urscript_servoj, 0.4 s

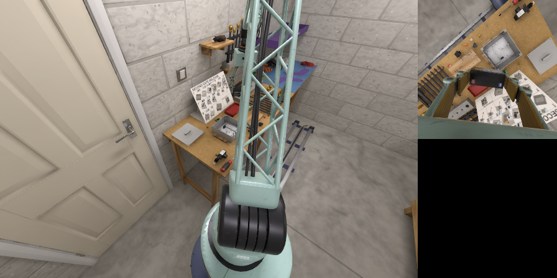R joints 58 39 89 0 51 -13, 472 -721 1136, 1 -1 -100, 72 70 -1, 96. Torso joints 223. Base. Head -51 47. Camera 30 148 1653, 43 -53 -73, -77 -63 0
servoj([1.0196, 0.6790, 1.5573, -0.0040, 0.8901, -0.2204])
rq_move(116)
set_torso([0.223])
set_base([0.000, 0.000, 0.0000])
set_head([-0.8828, 0.8199])

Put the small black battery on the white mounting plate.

servoj([1.0024, 0.6906, 1.6747, 0.0020, 0.7800, 0.1677])
rq_move(130)
